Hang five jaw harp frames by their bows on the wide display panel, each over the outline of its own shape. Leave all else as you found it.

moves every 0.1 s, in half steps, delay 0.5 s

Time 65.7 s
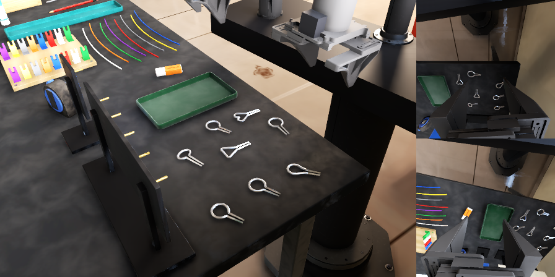C541 R498579440501600499563499422075 L549584380502600499562498421075

hold
L469526505500516500500
L418566509498542499500
L379612515497558496500
L361650521497562496500
L397648519499550497500
L454618511499532493500
L492574503499516493500
L507536499
L510520498
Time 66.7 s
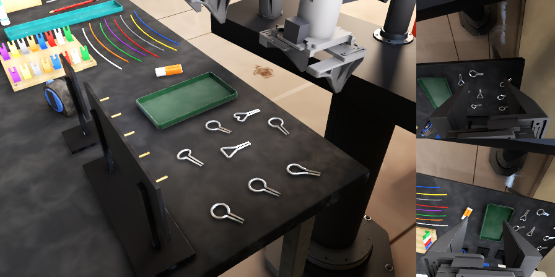C541 R498579440501600499563499422075 L542588381504600499553497415075

hold
hold
L503508499499504497500
hold
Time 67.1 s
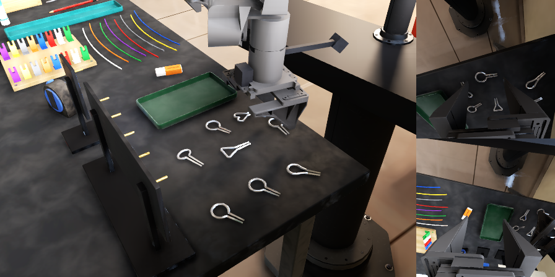C541 R498579440501600499563499422075 L530608384507600498536496407075

hold
L499508497498500499500
L483510494496488503500
L470514488495474506500
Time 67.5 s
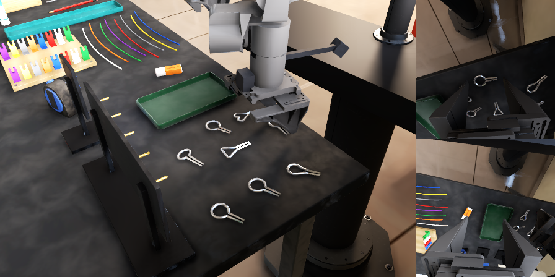C541 R498579440501600499563499422075 L532609384508600498536495407075

L477528489495474502500
L494542490495480497500
L505546489496486494500
L513542491497492492500
hold
L512526493
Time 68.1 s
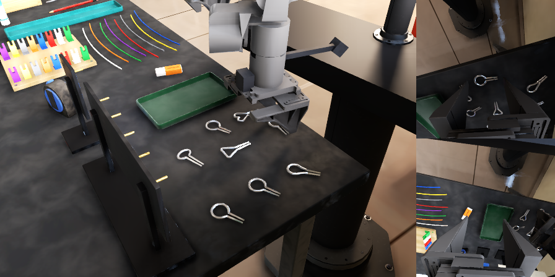C541 R498579440501600499563499422075 L530609384507600498541495409075

L508522493498496495500
hold
hold
L508522493498496495469
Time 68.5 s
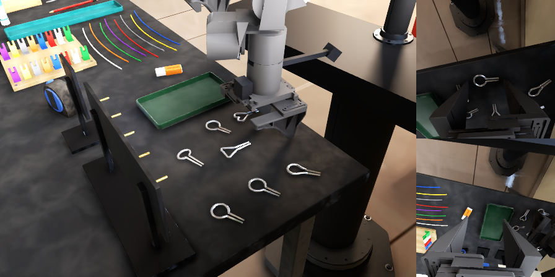C541 R498579440501600499563499422075 L530612383508600497545494411075

hold
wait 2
L503516495498494499500
L479486488494484517500
L448452479491470540500
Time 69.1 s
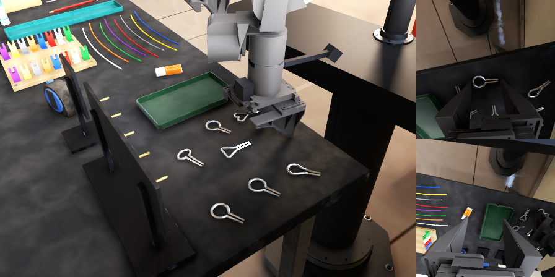C541 R498579440501600499563499422075 L530612383509600497545494411054

L413424464488450570500
L381398447487432596500
L358386431489420613500
L351390418494416617500
L349402413500416618500
L354412411507420617500
